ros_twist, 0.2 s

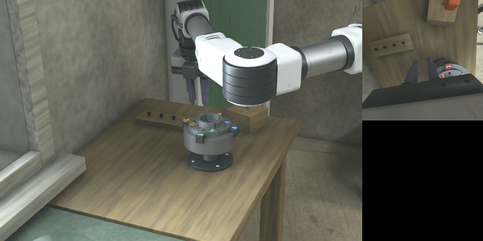R 632 -219 122, -8 -15 -99, -90 43 0, 22. Base. Camera 695 1112 687, -1 -90 -43, -100 3 -3

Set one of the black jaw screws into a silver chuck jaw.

twist: {linear: {x: 0.074, y: -0.206, z: -0.134}, angular: {x: 0.38, y: -0.18, z: 0.00}}
gripper: {position: 0.022}
cmd_vel: {linear: {x: 0.000, y: 0.000}, angular: {z: 0.00}}
